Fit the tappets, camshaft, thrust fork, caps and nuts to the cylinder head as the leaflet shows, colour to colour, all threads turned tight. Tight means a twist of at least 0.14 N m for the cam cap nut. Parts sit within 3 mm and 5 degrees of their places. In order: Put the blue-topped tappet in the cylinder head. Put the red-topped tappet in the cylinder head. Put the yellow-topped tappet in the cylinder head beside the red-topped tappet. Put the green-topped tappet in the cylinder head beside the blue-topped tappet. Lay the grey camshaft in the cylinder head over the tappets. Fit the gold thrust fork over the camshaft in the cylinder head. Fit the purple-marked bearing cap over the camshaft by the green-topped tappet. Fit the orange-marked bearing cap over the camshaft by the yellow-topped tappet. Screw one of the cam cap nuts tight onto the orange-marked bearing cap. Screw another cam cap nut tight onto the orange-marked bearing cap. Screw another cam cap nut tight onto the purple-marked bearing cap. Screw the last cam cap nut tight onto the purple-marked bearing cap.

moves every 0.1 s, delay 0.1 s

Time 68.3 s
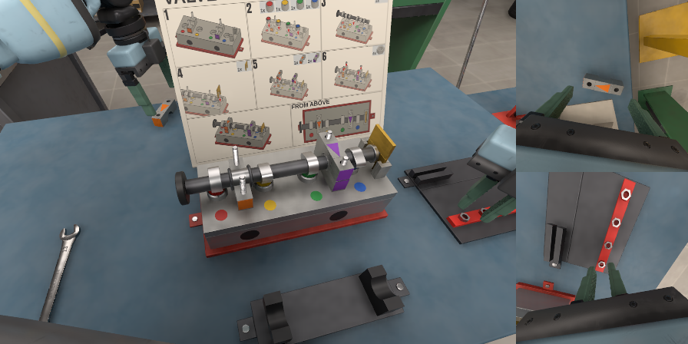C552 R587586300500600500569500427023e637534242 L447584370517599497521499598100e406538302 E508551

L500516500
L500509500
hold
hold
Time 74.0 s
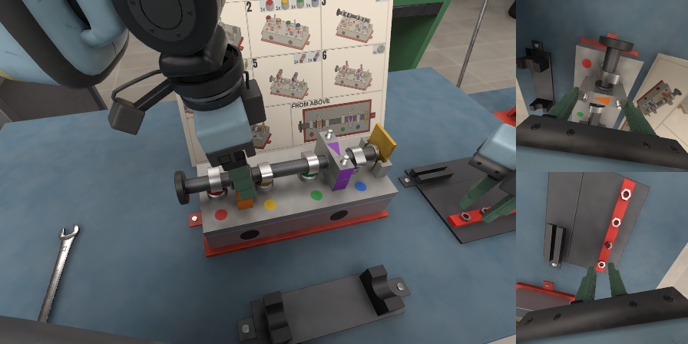C552 R587586299500600500569500427023e637533242 L495567305517598504477500597078e409522300 E508551

R500507500
R500514500500501500500
R500515500 L499502500500500501500
R500511499
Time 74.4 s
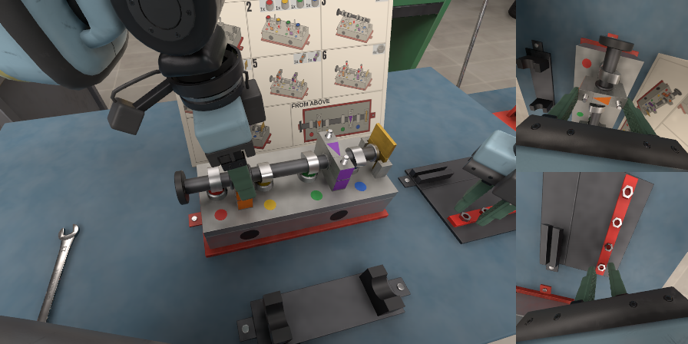C552 R587589299500600500568500427023e637534242 L495567305517598504477500597078e409522300 E508551

R500506499
R500502500
hold
hold
R500500500500500500478
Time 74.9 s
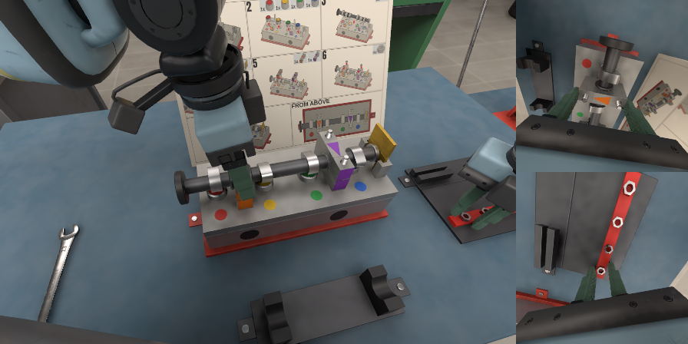C552 R587592299500600500568500427023e637535242 L495567305517598504477500597078e409522300 E508551

hold
hold
hold
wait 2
R499483500 L499502500501500500518
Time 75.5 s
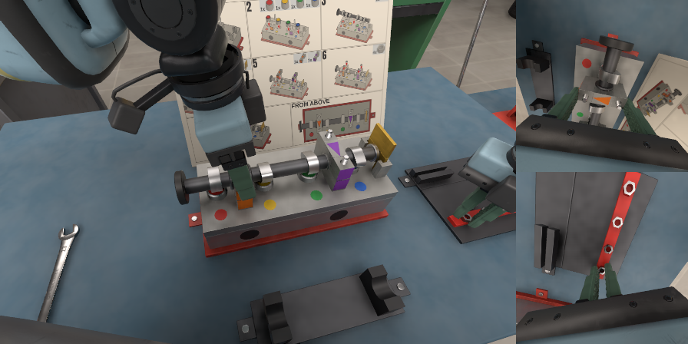C552 R587592299500600500568500427013e637535242 L495567305517598504477500597078e409522300 E508551

R499466500 L499500500
R497453501500498500500e497482502 L498488500
R493450502500496500500e494477506 L495474500500500501500
R481452503500490499500 L478476498500500502500
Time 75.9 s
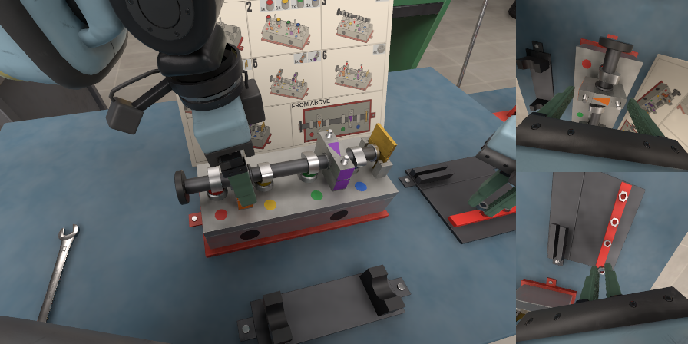C552 R586579299500600500569500428013e637531242 L495566304517598504477500597096e409521300 E508551

R469459503500483499500 L460487496499500503500
R457470505500476500500 L450492495499500503500
R451482507499473500500 L449493495499500504500e460501479
R448491507500471500500 L450493495499500504500e461501476
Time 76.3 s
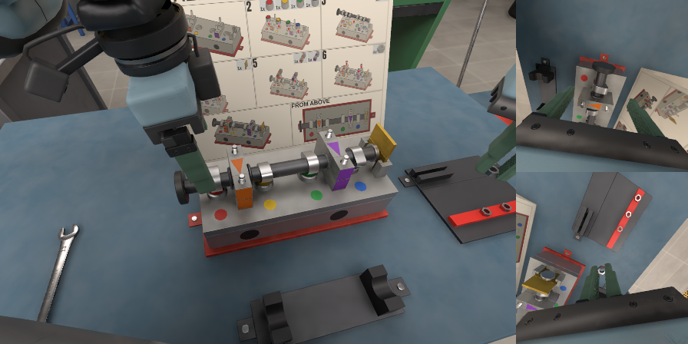C552 R574561301500600500584500446013e630522251 L480558303514599504477500597096e398520294 E508551

R446494507500470500500 L450494494499500504500e464504475
R445495507500470500500 L449494494499500504500e465506473
R445494507500470500500 L450493495499500504500e467506472
R446496506500470501500 L450493495498500504500e468507470
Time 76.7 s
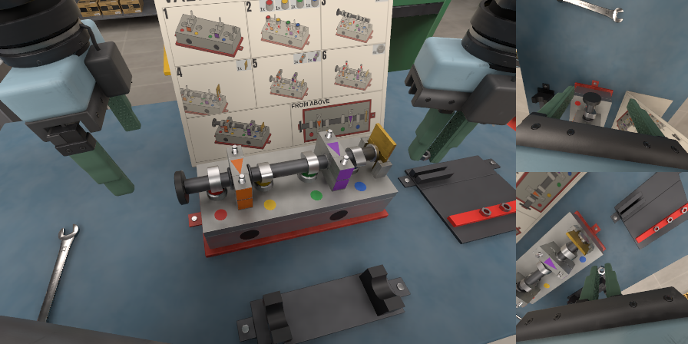C552 R551558304500600500599500488013e616518267 L459556301508600503477499597096e381521283 E508551

R446496507500470501500 L450493495498500504500
R446495507500470500500 L451493495499500504500
R446494507501470500500e452495522 L453494495499500503500
R446495507501470500500e452496518 L463495496499500503500
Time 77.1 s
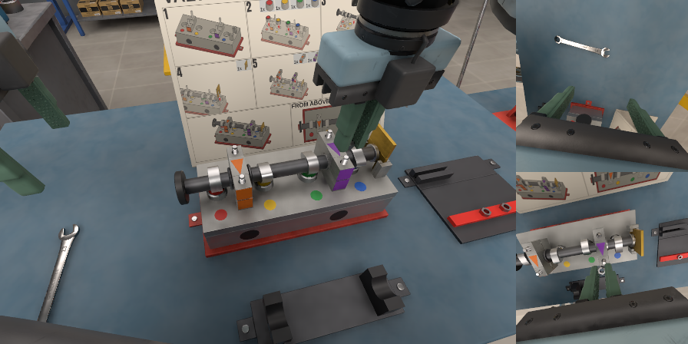C552 R527556307500600499595500532013e597516279 L437553298503600501477500597096e369525270 E508551

R446495507500470500500e450498515 L474496497
R447497507500469500500e448498512 L487498499
R450500507500471501500 L496500500500500501500
R464511505501480501500
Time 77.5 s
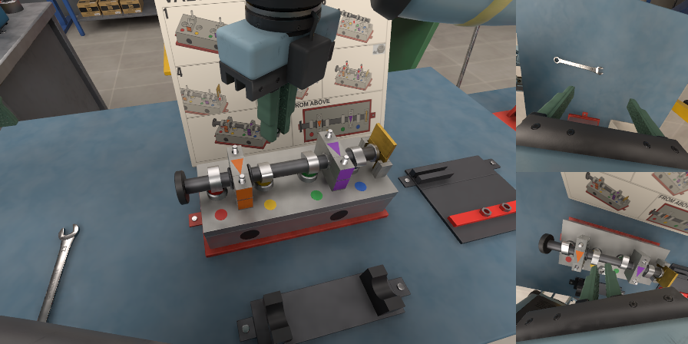C552 R504554310501600499571500571013e575515286 L425551297501600500477500597096e364528262 E508551

R481521503501489501500
R493516501
R499506500500499500500
R500502500
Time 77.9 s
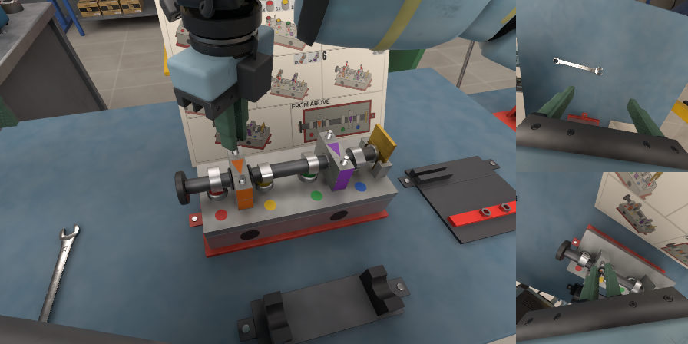C552 R493560311500600500555500584013e565519288 L425551297500600500477500597096e364528262 E508551

hold
hold
hold
hold
R500504501
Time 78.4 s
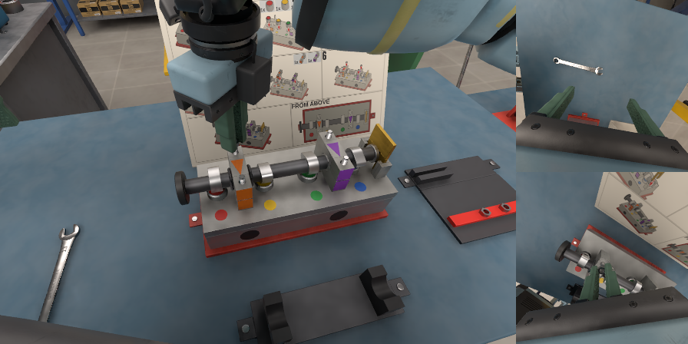C552 R493560311500600500555500584013e565519288 L425551297500600500477500597096e364528263 E508551

R501508502
R501509501
R500507500
R500505500
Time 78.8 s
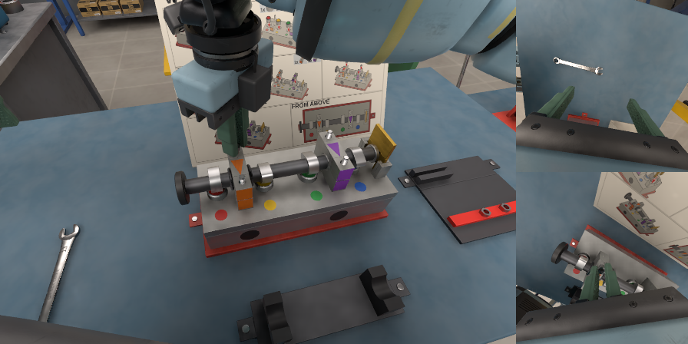C552 R493563312500600500555500584013e565520288 L425551297500600500477500597096e364528262 E508551

R500502500
hold
hold
R500502500500524500500
R500502500500548500500
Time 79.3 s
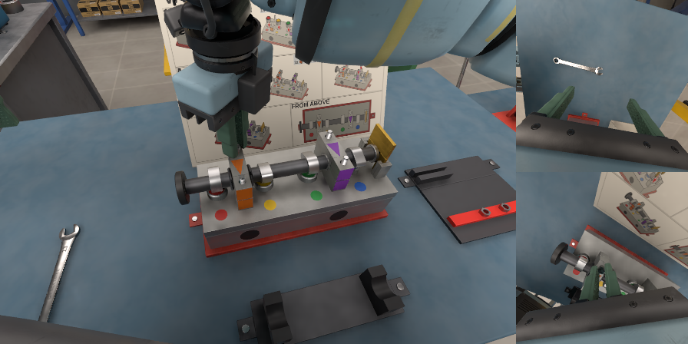C552 R493564312500600500558500582013e565521289 L425551297500600500477500597096e364528263 E508551

R500502500500558500500e502491497
R501501500500560500500
R501501500500560500500
R501501500500559500500
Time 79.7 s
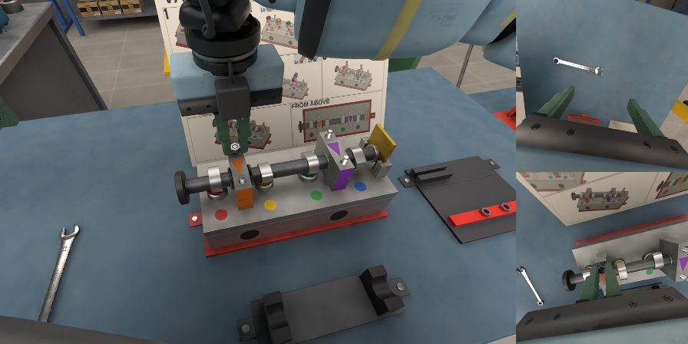C552 R493563312500600500599500510013e565517288 L425551297500600500477500597096e364528263 E508551

R501501500500559500500e501489496
R501501500500559500500
R502501500500559500500
R502501500500560500500e500487495
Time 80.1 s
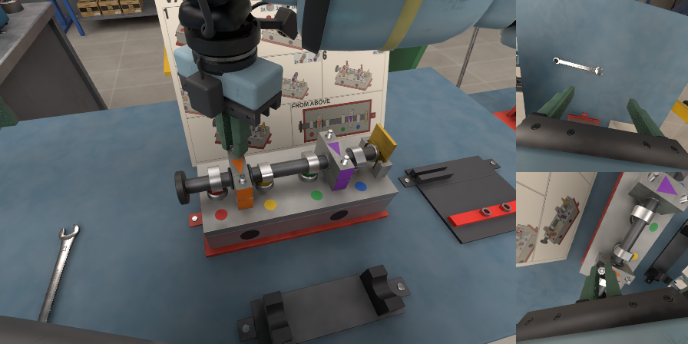C552 R493563312500600500572500430013e565513286 L425551297500600500477500597096e364528263 E508551

R502501500500560500500
R502501500500559500500
R502501500500559500500
R502501499500559499500e497485493
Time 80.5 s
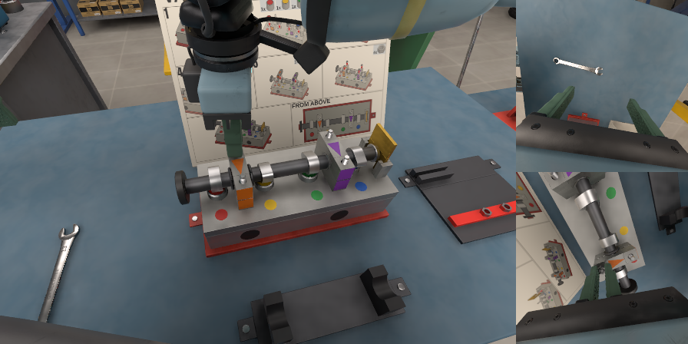C552 R493563312500600500503500400013e565508284 L425551297500600500477500597096e364528263 E508551

R502501499500559499500
R502501499500559500500
R503501499499559500500e495485493
R503502499499559499500
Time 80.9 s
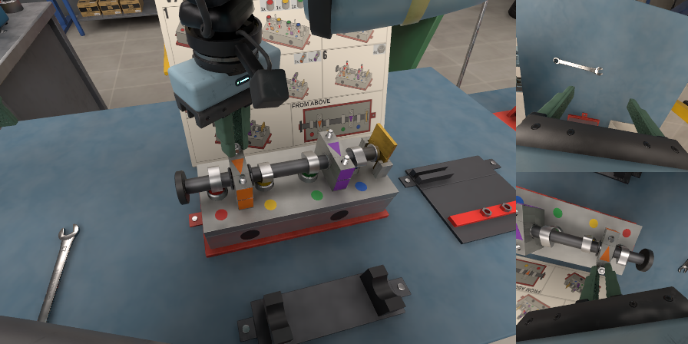C552 R493563312499600501418500442013e564502281 L425551297500600500477500597096e364528263 E508551

R503502499499560499500
R503502499499559499500
R503502499499559499500e490483489
R503502499499559499500
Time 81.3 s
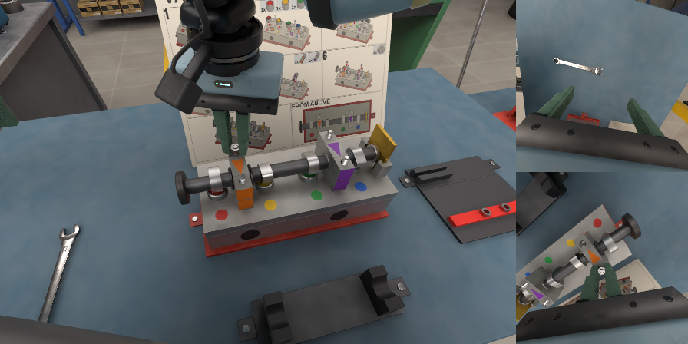C552 R493563312499600500401499515013e562496278 L425551297500600500477500597096e364528263 E508551

R503502499500559499500
R503502500499559499500
R503502500499556499500
R503502500500553499500e491493494
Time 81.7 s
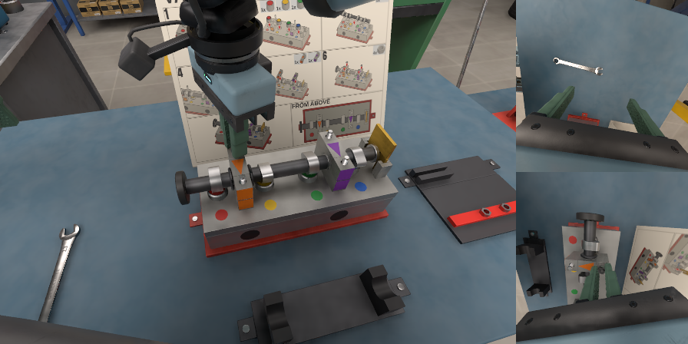C552 R493563312499600500457500590013e557489273 L425551297500600500477500597096e364528263 E508551

R503502500500537499500
R503502500500516499500
hold
hold
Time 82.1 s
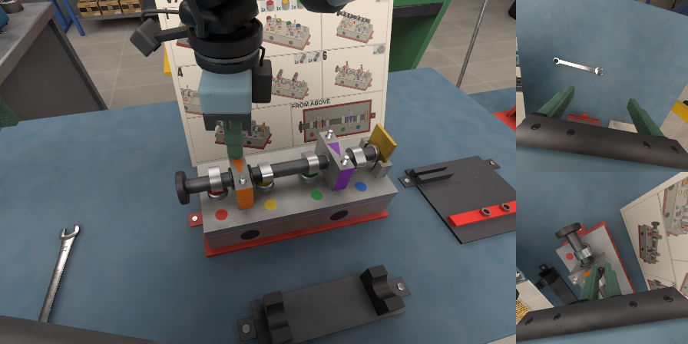C552 R493563312499600500499500600013e555487271 L425551297500600500477500597096e364528263 E508551

R502502499499482499510e512516514
R502502499499462499509e523533526
R502501500500449499500e521534524
R500499501501443500500
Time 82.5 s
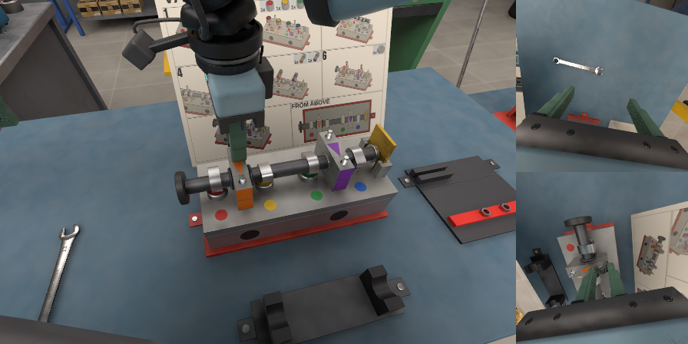C552 R493564311500600499473501596022e560493276 L425551297500600500477500597096e364528263 E508551

R499499499500441500500
R500500499500440500500 L499500500
R500500500500440500500
R500500500500440500500
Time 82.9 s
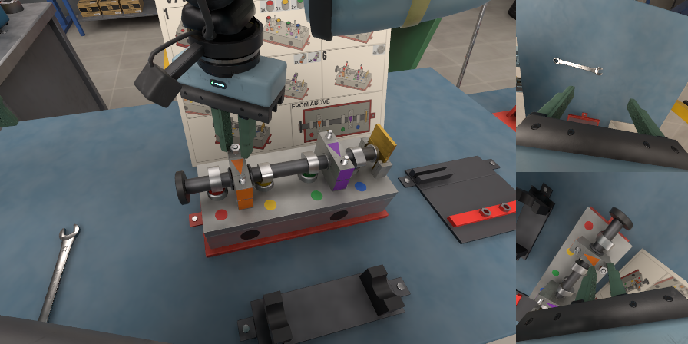C552 R494564312500600500405500532022e564503282 L425551297500600500477500597096e364528263 E508551

R499500500500440500500
R499500500500440500500e501511505
R500500500500440500500
R500500500500440500500
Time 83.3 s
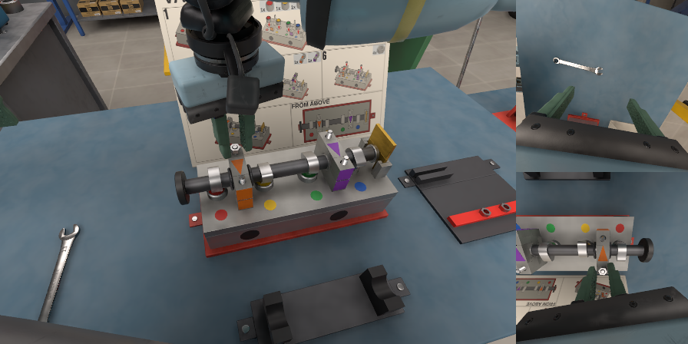C552 R493564312500600500416500446022e565509284 L425551297500600500477500597096e364528263 E508551

R500500500500443500500
R500500500500446500500e500503501
R500500500500445500500
R499499500500443500500
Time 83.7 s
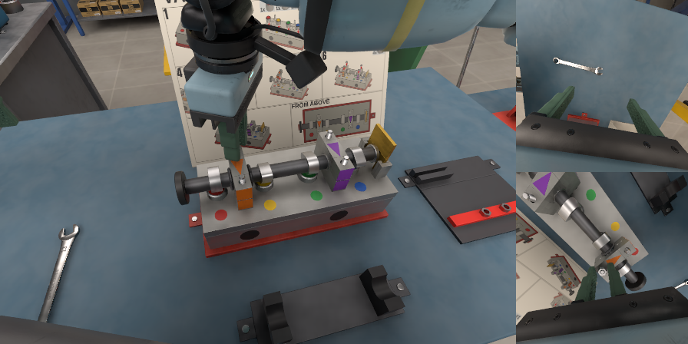C552 R494564312500600500474500403022e566513286 L425551297500600500477500597096e364528262 E508551

R500500500500441500500
R500501500500440500500e500509503
R500500500500440500500
R500500500500440500500
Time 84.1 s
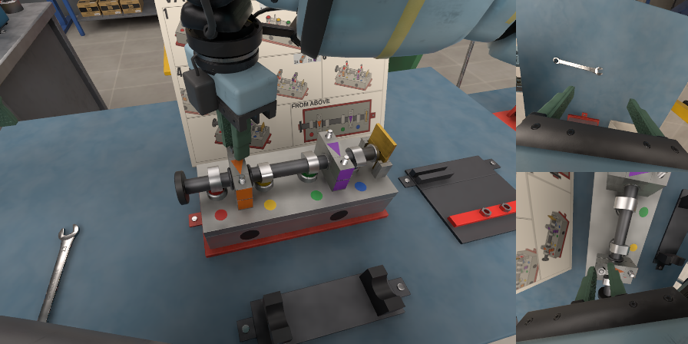C552 R494564312500600500566500425022e566516287 L425551297500600500477500597096e364528262 E508551

R500500500500440500500
R500500500500439500500
R499500500500439500500e500505501
R500500500501441500500
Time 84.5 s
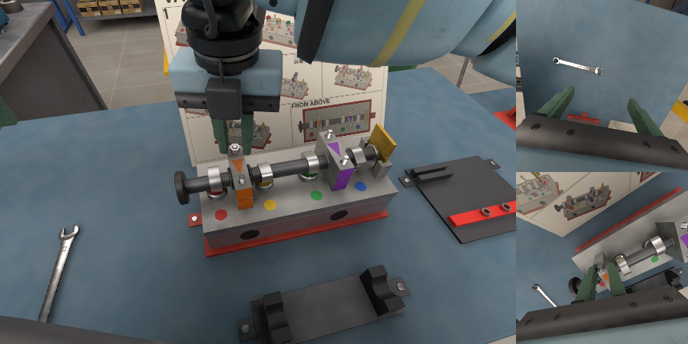C552 R494564312500600500600500505022e566521288 L425551297500600500477500597096e364528262 E508551

R500500500500458500500
R500500500500481500500
hold
hold
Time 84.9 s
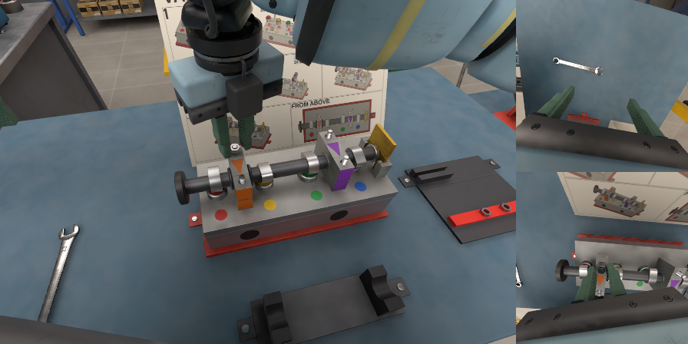C552 R493564312500600500586500551022e566522289 L425551297500600500477500597096e364528262 E508551

R500500500500519500479
R500500500500538500500
R500500500500550500500
R501501500499556500500
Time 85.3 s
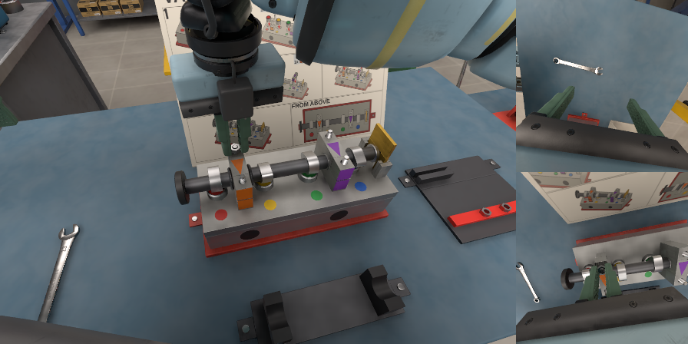C552 R493564312500600500598500518013e566521289 L425551297500600500477500597096e364528263 E508551

R501501500499559500500e501489497
R501501500500560500500
R501501500500561500500
R501501500500561500500
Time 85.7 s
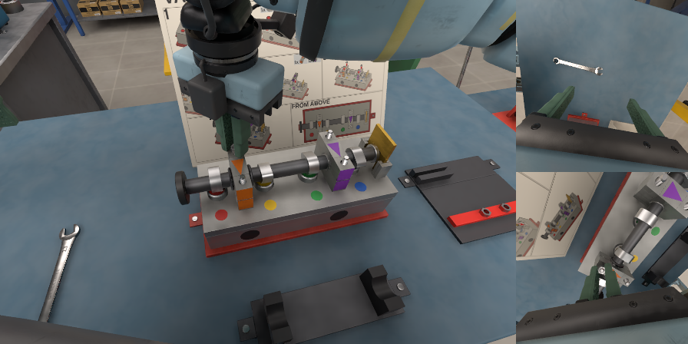C552 R493564312500600500583500445013e566518288 L425551297500600500477500597096e364528263 E508551

R502501500500560500500
R502501500499560500500
R502501500499560500500e499488496
R502501500500560499500
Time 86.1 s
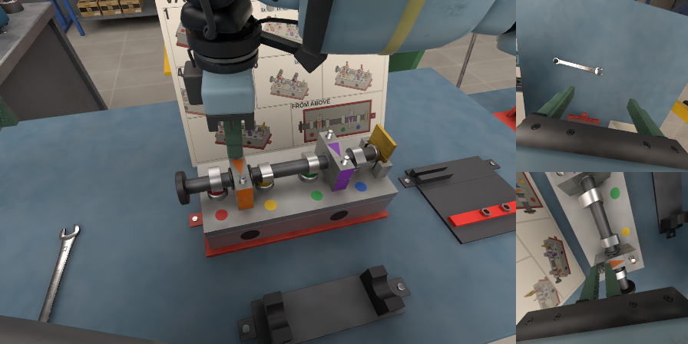C552 R493564312499600500509500400013e566514287 L425551297500600500477500597096e364528263 E508551

R502501499500560499500
R502501499499560499500
R502501499499560499500
R502501499500560500500e498484493
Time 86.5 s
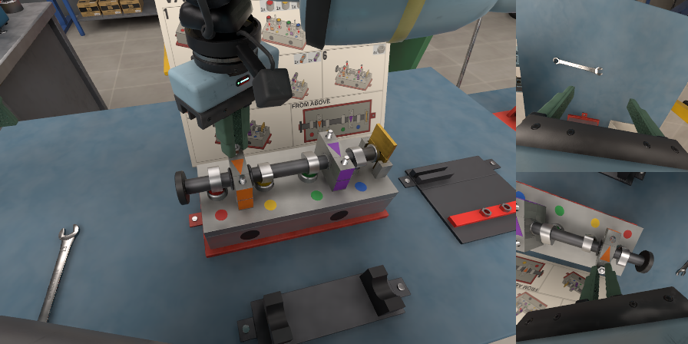C552 R493564312500600500421500439013e565509285 L425551297500600500477500597096e364528262 E508551

R502501499500561500500
R502502499499561499500
R502502499499560499500
R502502499499560500500
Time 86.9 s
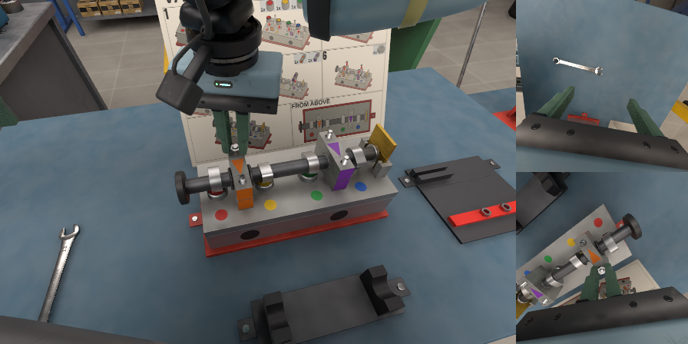C552 R493564312500600500403499524013e564503282 L425551297500600500477500597096e364528263 E508551

R502502499499560500500e493484491
R502502499499560499500
R502502499499560499500
R502502499500556499500
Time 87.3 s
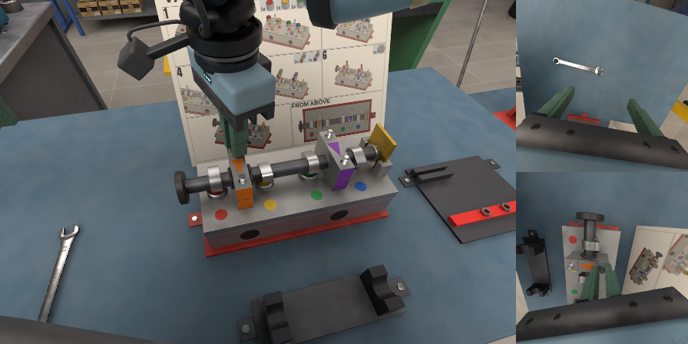C552 R493563312499600500457500591013e562496278 L425551297500600500477500597096e364528263 E508551

R502502500500535499500
R502502500499513499500
hold
hold
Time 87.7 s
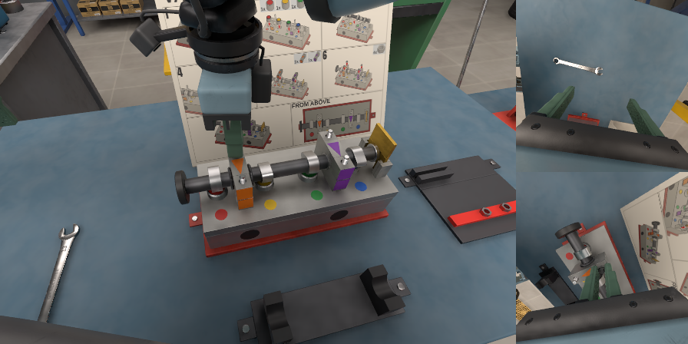C552 R493563312499600500499500600013e559492275 L425551297500600500477500597096e364528263 E508551

R502502500500482499510
R502502500500463499509
R501501499500449500500e511521514
R499500499500443500500
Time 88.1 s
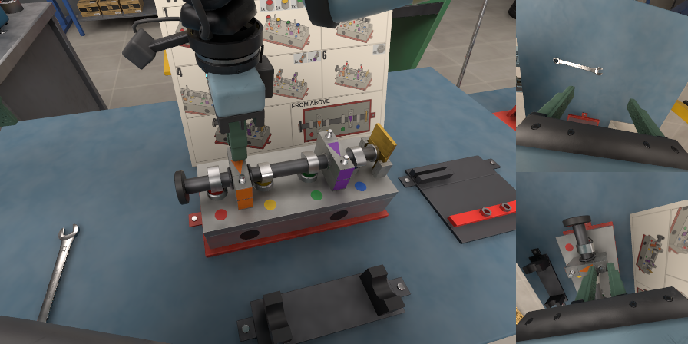C552 R494564312500600500465500594022e560494277 L425551297500600500477500597096e364528263 E508551

R499500500500441500500
R499500500500440500500
R500500500500440500500
R500500500500440500500
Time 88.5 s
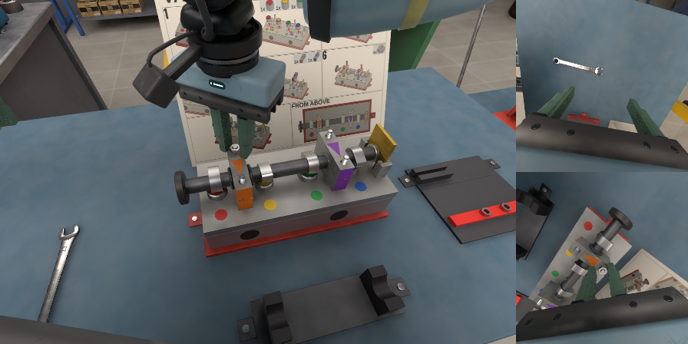C552 R493564312500600500405500532022e564503282 L425551297500600500477500597096e364528263 E508551

R500500500500440500500
R500500500500440500500
R500500500500440500500e501510504
R500500500500440500500
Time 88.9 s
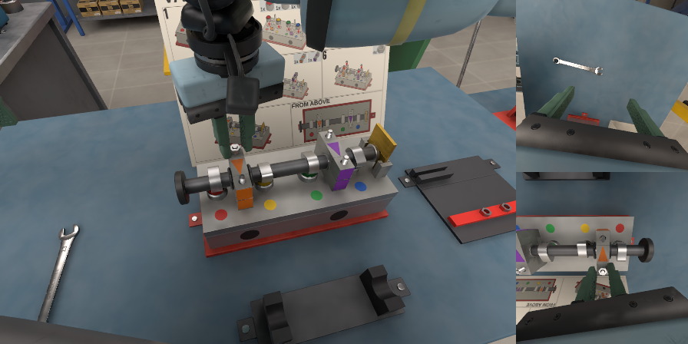C552 R494564312500600500416500446022e565510285 L425551297500600500477500597096e364528263 E508551

R500500500501443500500e500504502
R500500500500446500500
R500500500500445500500
R499501500500442500500
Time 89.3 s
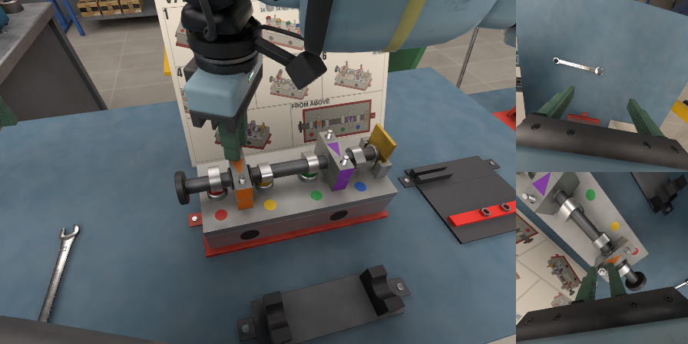C552 R494564312500600500483500401022e566513286 L425551297500600500477500597096e364528263 E508551

R500500500500440500500e500506502
R500500500500440500500
R500499500500440500500
R500500500500440500500
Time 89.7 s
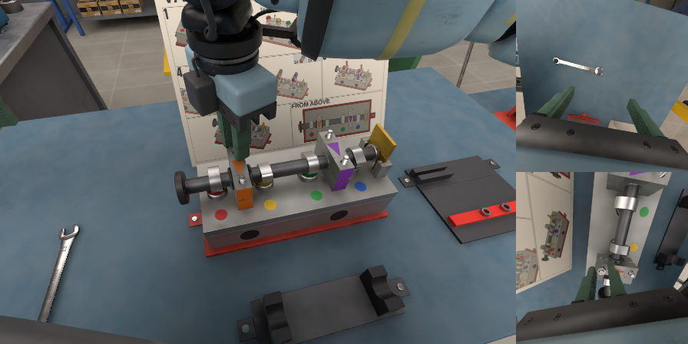C552 R494564312500600500557500418022e566516287 L425551297500600500477500597096e364528263 E508551

R499500500500440500500
R500500500500440500500
R500500500501440500500
R500500500501441500500
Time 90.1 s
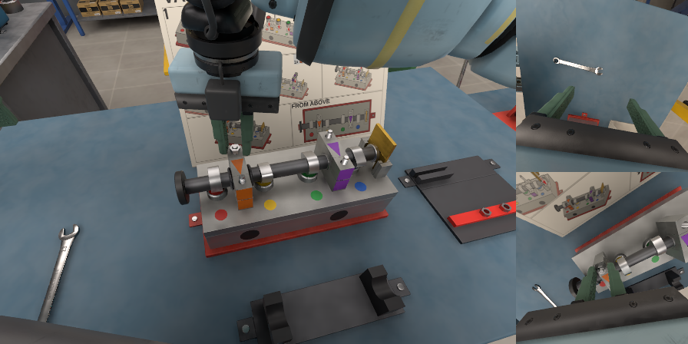C552 R493564312500600500600500493022e566521289 L425551297500600500477500597096e364528262 E508551

R500500500500457500500
R500500500500481499500
hold
R500500500500500500500
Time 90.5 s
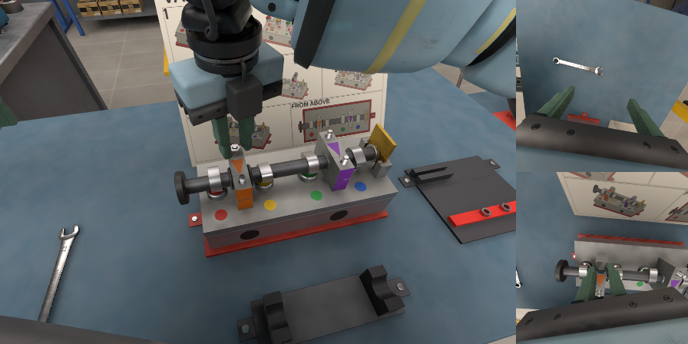C552 R494564312500600500586500551022e565524289 L425551297500600500477500597096e364528262 E508551

hold
R500500500500501500479
R500500500500513500500e500495499
R500500500500530500500
